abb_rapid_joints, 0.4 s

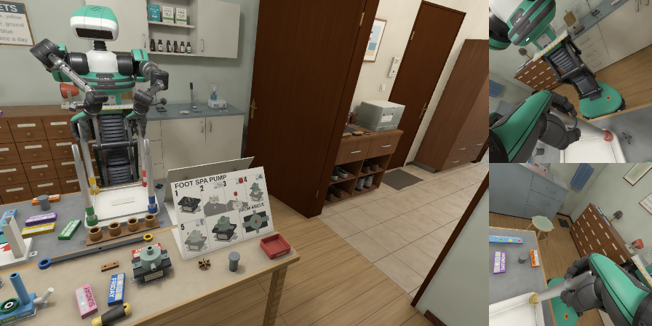R joints 109 2 -142 59 132 -98 173, 487 -137 320, 1 -1 -100, -72 -70 0, 22, tips 16 28 125, 24 64 126, 5 66 125, -11 43 56, -22 42 51. L joints 83 12 -87 41 111 -112 -132, 497 108 322, 0 0 -100, 97 26 0, 22, tips 16 -26 124, 25 -64 125, 5 -64 125, -10 -43 55, -22 -42 51. Torso joints 417. Base. Camera 1743 -40 772, -77 47 -44, 48 87 8
T_ROB_R: MoveAbsJ [108.6,1.8,-141.6,59.3,131.7,-98.2,173.1], vmax, fine, tool0;
T_ROB_R: g_MoveTo 22.4;
T_ROB_R: Set_thumb [15.5,27.5,124.9];
T_ROB_R: Set_index [23.9,64.4,126.3];
T_ROB_R: Set_middle [5.3,65.5,125.3];
T_ROB_R: Set_ring [-10.6,42.8,56.2];
T_ROB_R: Set_little [-21.9,42.0,51.1];
T_ROB_L: MoveAbsJ [82.8,11.9,-86.7,40.7,110.7,-111.6,-132.0], vmax, fine, tool0;
T_ROB_L: g_MoveTo 22.5;
T_ROB_L: Set_thumb [15.9,-26.5,124.5];
T_ROB_L: Set_index [24.6,-63.8,125.3];
T_ROB_L: Set_middle [5.1,-64.1,125.2];
T_ROB_L: Set_ring [-10.3,-42.6,55.5];
T_ROB_L: Set_little [-22.2,-42.4,50.5];
Set_torso [417.2];
Set_base [0.0,0.0,0.0];

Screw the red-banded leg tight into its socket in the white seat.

T_ROB_R: g_MoveTo 42.0;
T_ROB_R: Set_thumb [15.4,18.6,124.8];
T_ROB_R: Set_index [23.6,75.3,125.3];
T_ROB_R: Set_middle [6.3,76.5,125.3];
T_ROB_R: Set_ring [-10.5,41.2,59.8];
T_ROB_R: Set_little [-22.0,41.3,54.7];
T_ROB_L: MoveAbsJ [82.8,12.0,-86.7,40.8,110.7,-111.5,-132.0], vmax, fine, tool0;
T_ROB_L: g_MoveTo 40.9;
T_ROB_L: Set_thumb [15.3,-18.3,124.5];
T_ROB_L: Set_index [24.1,-74.3,125.3];
T_ROB_L: Set_middle [5.6,-74.4,125.3];
T_ROB_L: Set_ring [-10.3,-40.9,59.7];
T_ROB_L: Set_little [-21.3,-39.2,54.2];
